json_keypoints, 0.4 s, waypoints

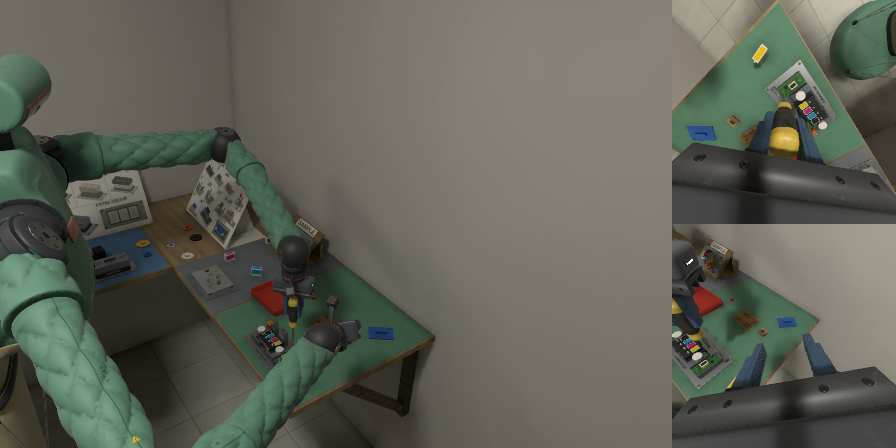R 774 -294 257, 62 63 -47, 79 -50 35, 52. L 686 -117 200, 0 0 -100, -78 62 0, 29. Base. Camera 285 -1253 1177, 37 79 -49, 92 -40 4
{"right": {"points": [700.4, -369.5, 314.1, 746.0, -275.7, 244.7, 802.6, -311.9, 270.1]}, "left": {"points": [686.4, -117.0, 320.1, 666.9, -101.9, 200.2, 705.0, -132.2, 200.0]}, "base": [0.0, 0.0, 0.000]}

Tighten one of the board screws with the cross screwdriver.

{"right": {"points": [700.2, -369.4, 313.8, 745.8, -275.6, 244.4, 802.4, -311.8, 269.9]}, "left": {"points": [686.0, -117.7, 320.0, 676.4, -120.1, 200.0, 695.8, -115.1, 200.0]}}
